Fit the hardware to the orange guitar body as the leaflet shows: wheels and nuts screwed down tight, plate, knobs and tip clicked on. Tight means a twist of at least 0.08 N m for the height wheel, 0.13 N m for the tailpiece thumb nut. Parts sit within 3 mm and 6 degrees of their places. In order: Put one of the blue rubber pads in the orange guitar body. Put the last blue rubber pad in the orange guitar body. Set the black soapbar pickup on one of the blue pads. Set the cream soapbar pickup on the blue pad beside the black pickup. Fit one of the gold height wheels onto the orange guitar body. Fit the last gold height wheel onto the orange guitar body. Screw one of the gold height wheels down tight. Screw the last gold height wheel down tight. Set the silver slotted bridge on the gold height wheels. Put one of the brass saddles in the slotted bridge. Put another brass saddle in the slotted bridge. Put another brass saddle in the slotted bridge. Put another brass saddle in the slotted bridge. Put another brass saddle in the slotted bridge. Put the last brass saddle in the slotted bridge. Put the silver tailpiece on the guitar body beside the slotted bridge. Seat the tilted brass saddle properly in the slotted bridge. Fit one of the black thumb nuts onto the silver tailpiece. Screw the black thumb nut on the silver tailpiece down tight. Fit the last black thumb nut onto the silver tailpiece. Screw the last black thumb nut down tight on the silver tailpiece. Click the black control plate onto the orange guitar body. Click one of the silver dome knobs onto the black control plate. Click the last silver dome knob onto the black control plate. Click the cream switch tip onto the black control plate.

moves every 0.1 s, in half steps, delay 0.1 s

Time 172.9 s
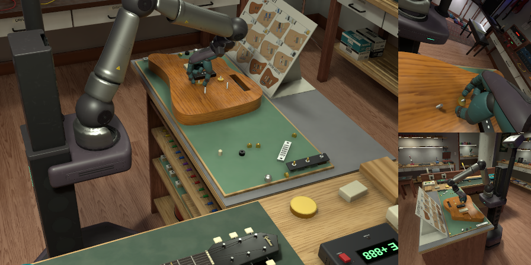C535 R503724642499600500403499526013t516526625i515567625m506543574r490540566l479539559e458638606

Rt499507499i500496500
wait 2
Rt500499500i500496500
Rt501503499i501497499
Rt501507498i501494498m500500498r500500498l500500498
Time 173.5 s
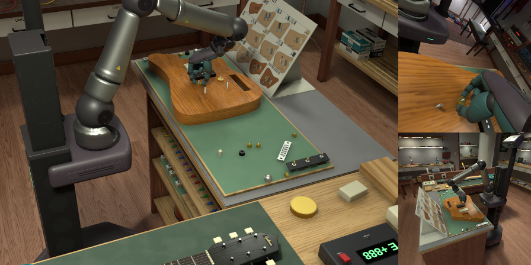C535 R504724642499600500403499526008t515530624i515564625m506543574r490540566l479539559e458638606

R500500498500508500500t501508498m500500497r500500497l501500497
R500500498500544500500t500504499i500498499m500500497
R500498498502588500500i500498500m500500497r500500497l500500498
R498498498502620498500m500500497l500501498
R498498496502632500500t501504499r500501498
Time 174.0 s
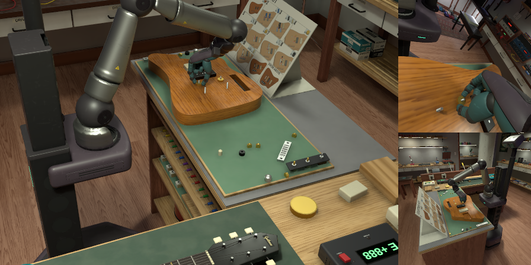C535 R504724642499600500411500545007t515531624i515564625m506543570r490540563l479540556e456636604

R498498496500634500500t502505499i500497499
R498498496502636500500t502506499i500496499m500501499r499501498l500500499
R498498498502636498500t503506499i501495499m500501498
R498498496502632498500t503507498m500500497r500501498l500500498
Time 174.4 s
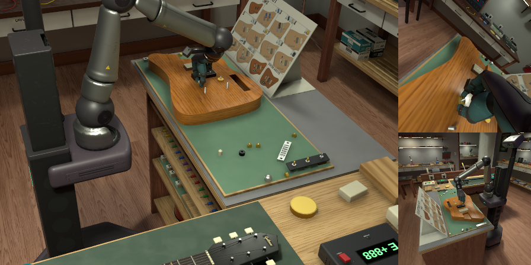C535 R504724642500600500468500595007t514531624i515563625m506544568r490541560l479541555e443630594

R498498498502616500500t503508498i501494498m500500497r500501498l500501498
R498500498500596500500t502509498i500493498r500501498
R498500498500582498500m500501498r500501498l500501498
R498500498500572498500t503508498r500501498
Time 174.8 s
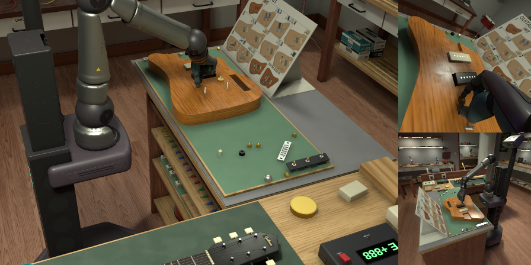C535 R504724642499600501537500593006t514532624i516563625m506544565r490542558l478541552e430626582

R498498498500564498500
R498498500500556498500
R498498500500550498500
R498498500500548498500
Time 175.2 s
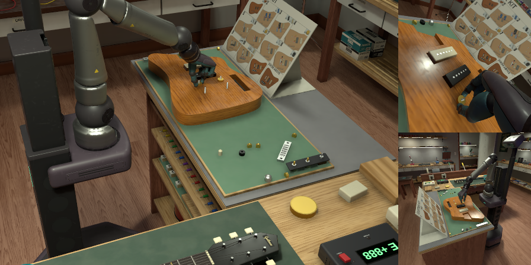C535 R504724642500600500570500571006t515533624i515563625m506545563r490543556l478542551e425626577

R498500500500550498500
R500500500500554498500
R500500500498560498500
R500498500498564498500
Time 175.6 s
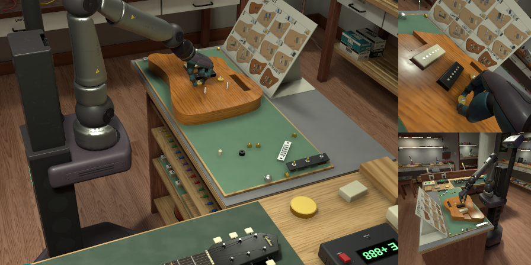C535 R503724642500600501588499548006t515533624i515563625m506545563r490543556l478542551e424626576

R502498500498568498500
R502498500500584498500
R502498500500606498500e527504571
R500498500500624498500
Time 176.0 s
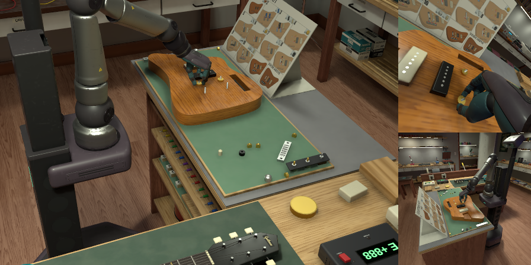C535 R503724642500600500599500510006t515532624i515563625m506545563r490543556l478542551e426626579

R500498500498634498500
R500498500498636498500
R500498500498636500500
R500498500498636500500
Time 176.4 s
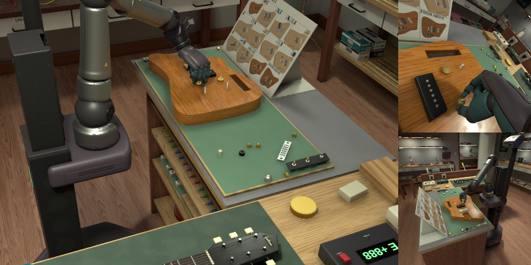C535 R503724642501600501580500440007t515532624i515562625m506545563r490543556l478542551e432628596

R500498500498632502500
R500498500498600502500
R500498498498556502500
hold
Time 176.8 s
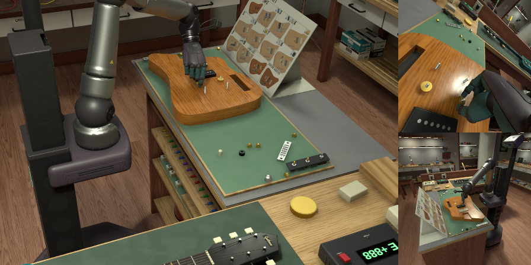C535 R503724642501600500518499402007t515532624i515563625m506545563r490543556l478542551e439635613

hold
hold
R502496498500458500500t501505499i501496499
R502494496500414500500t500501500i500499500
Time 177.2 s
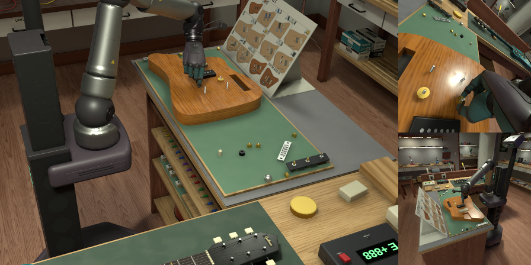C535 R503724642500600499509499400007t515532624i515563625m506545563r490543556l478542551e440636615

R500494496500378500500t500498500i500502500
R500496496500366500500t500497500i500504500
R498498498500364500500
R498498498500364500500i500502500
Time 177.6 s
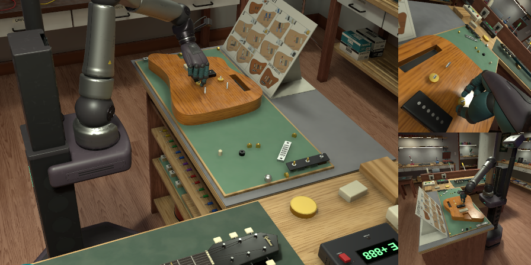C535 R504724642500600499562499421011t515529625i515565625m506545563r490543556l478542551e434630603

R498498498500364500500
R498498498500368500500
R498498496502386498500t500499500m500500501
R498500496502408498500m500499505r500498504l500499501
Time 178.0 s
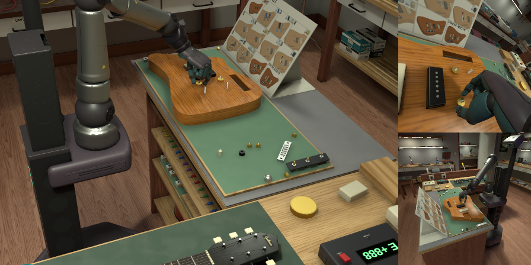C535 R504724642500600499599500489013t515528624i515567625m506545563r490543556l478542551e428626584

R498500496502426500500m500500506r500499504l501498505
R500498498502434500500t500499500r500498507l500499504
R500498498502440500500m500501504l501499506
R502498498502444500500m500500502r500499505
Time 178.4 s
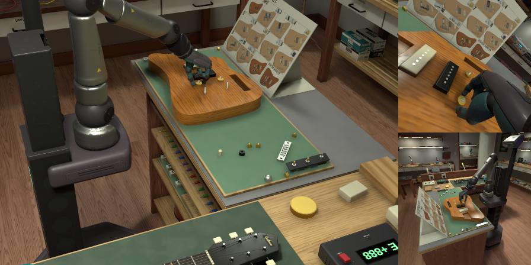C535 R503724642500600500593500538013t515527624i515567625m506545569r490541561l478540555e425626576

R502498498500446500500m500500502r500500502l501499503
R502498498500448500500m500500502r500500502
R500498498500448500500l500500501
R500498498502444500500m500500502
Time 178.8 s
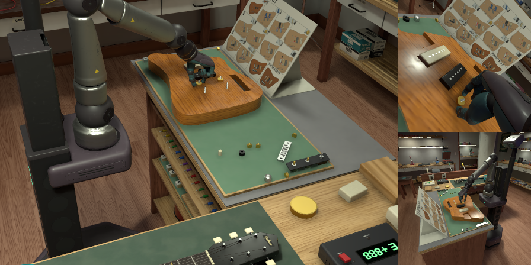C535 R504724642500600500576500565014t515527624i515567625m507545571r490540565l479539559e425626576

R500498500502436500500
R500496502502430500500m500499501
R500498502502424500500
R500496500502408500500m500499501
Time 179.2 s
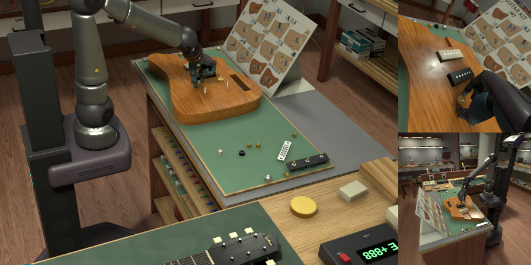C535 R503724642500600500549500587014t515527624i515567625m507544573r490540566l479539560e427626580

R500498498502388500500e571516572
R500498498502374500500
R502500498502366500500
R500502498500364502500
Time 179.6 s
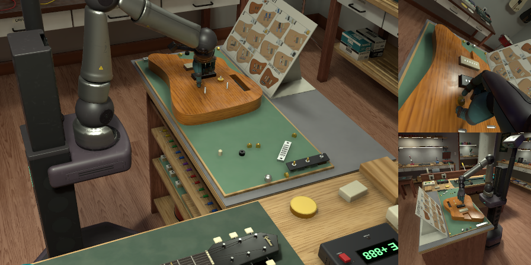C535 R503723642500600500492500600013t515527624i515567625m507543574r490540566l479539560e437628591

R500502498500364502500
R498504496498364502500e582544563
R498504496498370502500
R498502496498404502500
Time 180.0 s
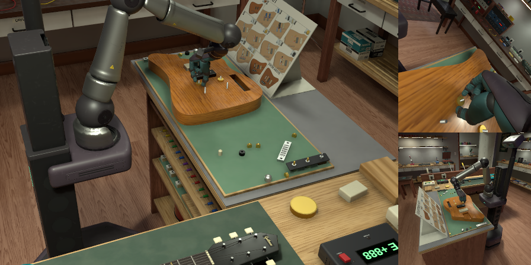C535 R504724642500600501423500564013t515527624i515567625m507543574r490540566l479539560e453634602

hold
hold
R500500496500496500500
hold
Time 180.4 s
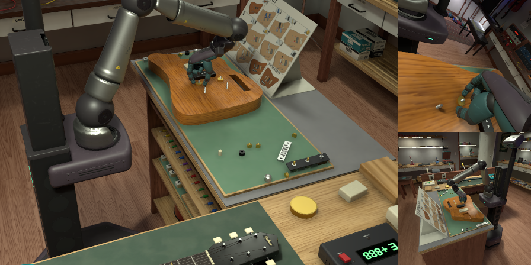C535 R504724642499600500404499527013t515527624i515567625m507543574r490540566l479539560e458638607

hold
hold
Rt500505500i500496500
hold
Rt500505500i500495500
